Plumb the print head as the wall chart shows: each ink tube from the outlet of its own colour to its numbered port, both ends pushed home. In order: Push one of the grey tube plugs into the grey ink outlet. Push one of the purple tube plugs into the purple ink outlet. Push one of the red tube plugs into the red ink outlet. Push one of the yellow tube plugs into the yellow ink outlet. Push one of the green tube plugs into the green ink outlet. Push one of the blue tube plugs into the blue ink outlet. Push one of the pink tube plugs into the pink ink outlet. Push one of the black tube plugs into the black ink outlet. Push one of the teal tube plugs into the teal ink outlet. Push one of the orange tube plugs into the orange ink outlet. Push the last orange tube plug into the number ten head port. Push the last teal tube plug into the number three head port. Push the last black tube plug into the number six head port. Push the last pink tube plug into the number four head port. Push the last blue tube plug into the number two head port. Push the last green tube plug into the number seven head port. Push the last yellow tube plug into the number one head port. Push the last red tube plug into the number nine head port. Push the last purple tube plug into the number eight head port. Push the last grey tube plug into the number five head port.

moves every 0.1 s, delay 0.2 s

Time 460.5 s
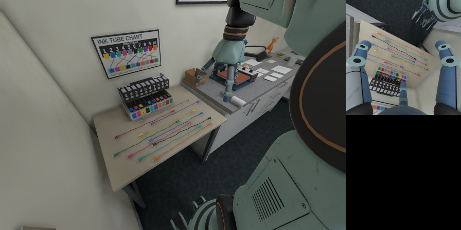C544 R545557348500600500415500447142t500418647i571541647m429541647e541509263 E469544

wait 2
R500502502501502500500
R499505506502505500500
R499508511503508500500
R498511515504512500500
R497514518506515500500
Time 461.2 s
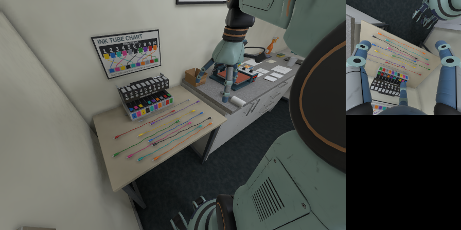C544 R545559350500600502412501452142t500418647i571541647m429541647e541509264 E469544

R496517521507518501500
R496520523508520502500
R495522526510523503500
R493523528511526504500
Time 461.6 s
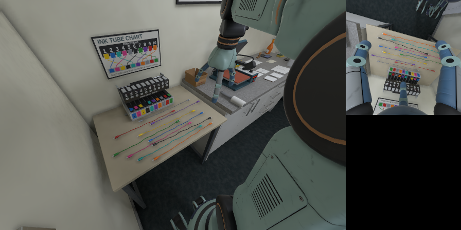C544 R543566359500599511403503475142t500418647i571541647m429541647e541509267 E469544

R492524530512528506500
R490525531513529508500
R488525530513530510500
R487525530514531512500
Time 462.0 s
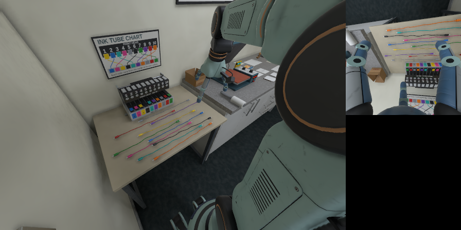C544 R540576372501597526401497515142t500418647i571541647m429541647e541510270 E469544

R486524528514531515500
R484524526514531517500
R482523525514530520500
R481521523514529522500
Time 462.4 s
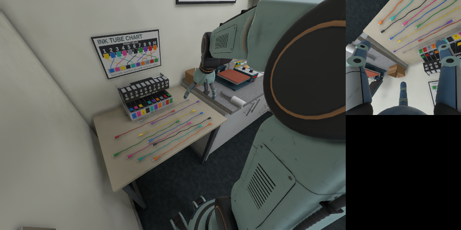C544 R534587385499590544422472555142t500418647i571541647m429541647e540510275 E469544

R480520519514528524500
R479518516513526526500
R479515513512525528500
R479513510510522528500
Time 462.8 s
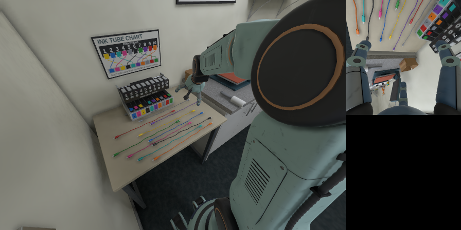C544 R525596396493576565473436572142t500418647i571541647m429541647e539511279 E469544

R479511507509520528500
R480509504508518528500
R480508501507515527500
R481507500506513527500
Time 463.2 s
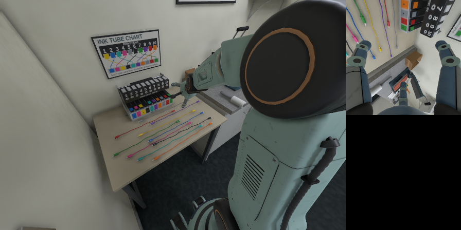C544 R517600400487564576519427565142t500418647i571541647m429541647e538513282 E469544

R483505498505510525500
R485504497504509523500
R487502497503507520500
R490502497502505517500
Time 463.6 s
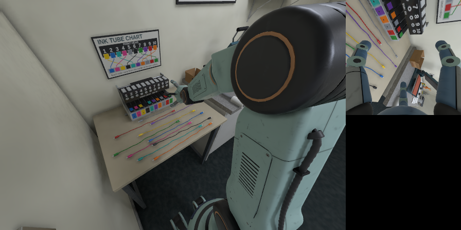C544 R510603400480551584558437552142t500418647i571541647m429541647e536514285 E469544

R492501497502504514500
R494501498501503510500
R496501498501502507500
R498501499
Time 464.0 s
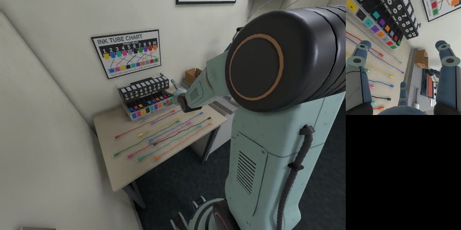C544 R505603399475542587576453545142t500418647i571541647m429541647e535514287 E469544

hold
hold
hold
R500495500e500495500
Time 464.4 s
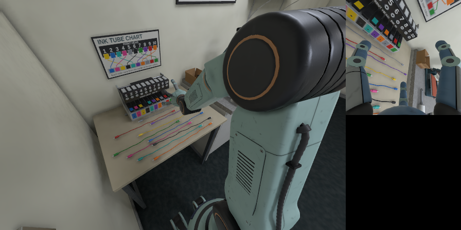C544 R504603398475541588578455544142t500418647i571541647m429541647e535514287 E469544

R499486501e500486500
R499477502500500501500e500478501
R499475502e500475502
R500477501500500500500e500474503
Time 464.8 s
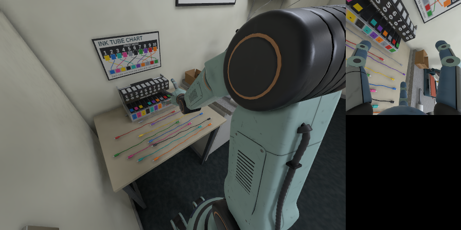C544 R504602399474541588578456544142t500418647i571541647m429541647e535514287 E469544

R500485500e499477507
R501495498e498485507
R501502498499500499500
hold
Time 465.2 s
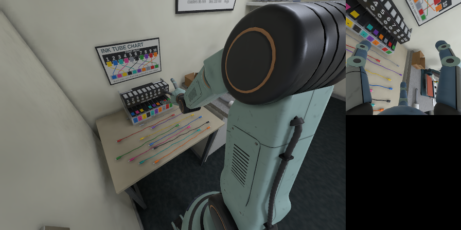C544 R504603399474540588578456543142t500418647i571541647m429541647e535513289 E469544

hold
hold
hold
B503498501
